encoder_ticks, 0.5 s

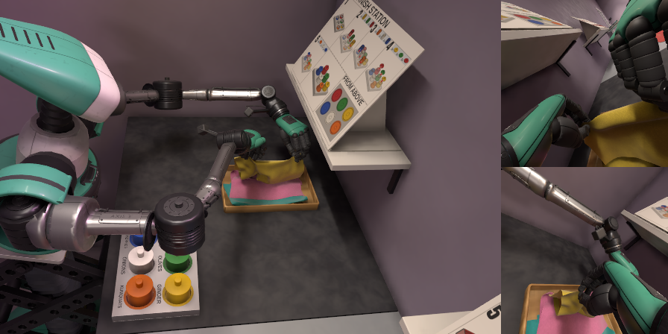R joints 108 13 -95 87 -106 36 -154, 558 186 906, 14 23 -96, 50 82 27, 0, tips 15 44 122, 20 57 125, 4 55 124, -13 52 121, -28 54 110. L joints 83 39 -57 55 121 -57 -65, 718 194 896, 25 -39 -88, -44 77 -47, 0, tips 14 -45 122, 21 -56 126, 4 -56 124, -13 -52 122, -27 -54 109. Torso joints 159. Base. Camera 390 -810 1694, 14 76 -64, 99 -10 10
3278,2195,965,3034,846,2460,291,0,15,44,122,20,57,125,4,55,124,-13,52,121,-28,54,110,2994,2497,1399,2677,3419,1395,1310,0,14,-45,122,21,-56,126,4,-56,124,-13,-52,122,-27,-54,109,159,0,0,2048

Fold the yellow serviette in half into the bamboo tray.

3265,2277,968,3100,883,2436,219,0,18,57,116,20,47,121,4,53,123,-13,53,121,-28,54,110,2998,2463,1394,2668,3409,1376,1309,0,17,-59,116,21,-43,121,5,-53,122,-13,-52,122,-27,-54,109,159,0,0,2048
